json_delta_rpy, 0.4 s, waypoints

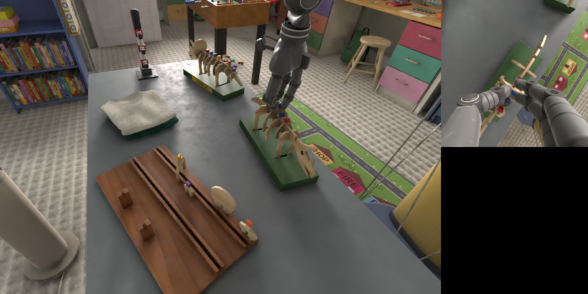R 637 -193 156, -3 -12 -99, -79 -61 10, 3, tips 0 -16 176, 15 8 177, -15 11 178. Camera 913 324 500, -17 -72 -67, -98 21 2

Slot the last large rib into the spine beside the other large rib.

{"arm": {"position": {"x": -0.9, "y": -1.8, "z": -3.9}, "rotation": {"roll": 0.2, "pitch": -0.1, "yaw": 0.0}, "grip": 0.00, "thumb": {"thumb_x": 0.0, "thumb_y": 3.5, "thumb_z": -1.4}, "index": {"index_x": 0.0, "index_y": -0.2, "index_z": 0.0}, "middle": {"middle_x": 0.0, "middle_y": -4.7, "middle_z": -1.8}}}
